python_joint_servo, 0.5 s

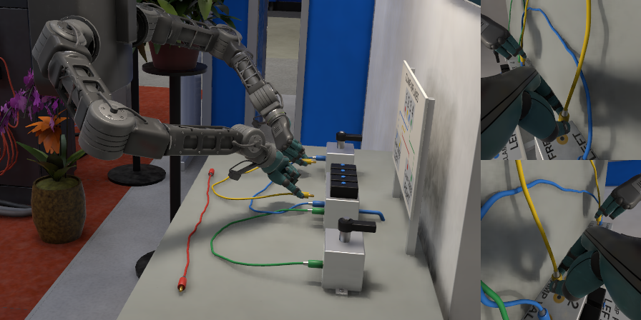R joints 58 46 -80 96 63 -29 -70, 620 -115 900, 78 0 -63, -17 96 -21, 2, tips 17 34 125, 17 58 125, 7 45 63, -10 44 55. L joints 70 51 -97 106 34 -27 -26, 593 146 898, 76 15 -63, -2 98 20, 2, tips 14 -35 124, 16 -59 125, 7 -45 62, -10 -43 55. Torso joints 380. Base. Camera 816 -1644 1518, -21 92 -33, 97 24 3
right.servo_j([1.021, 0.800, -1.391, 1.683, 1.102, -0.506, -1.218])
right.gripper.move(0.002)
right.move_thumb(0.017, 0.034, 0.125)
right.move_index(0.017, 0.058, 0.125)
right.move_middle(0.007, 0.045, 0.063)
right.move_ring(-0.010, 0.044, 0.055)
left.servo_j([1.221, 0.897, -1.699, 1.843, 0.585, -0.478, -0.458])
left.gripper.move(0.002)
left.move_thumb(0.014, -0.035, 0.124)
left.move_index(0.016, -0.059, 0.125)
left.move_middle(0.007, -0.045, 0.062)
left.move_ring(-0.010, -0.043, 0.055)
torso.move(0.380)
base.move(0.000, 0.000, 0.000)

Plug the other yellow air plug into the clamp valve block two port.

right.servo_j([1.048, 0.782, -1.418, 1.623, 1.273, -0.492, -1.398])
right.gripper.move(0.000)
right.move_thumb(0.018, 0.049, 0.120)
right.move_index(0.018, 0.045, 0.120)
left.servo_j([1.271, 0.881, -1.755, 1.796, 0.687, -0.418, -0.549])
left.gripper.move(0.000)
left.move_thumb(0.018, -0.047, 0.120)
left.move_index(0.018, -0.047, 0.121)
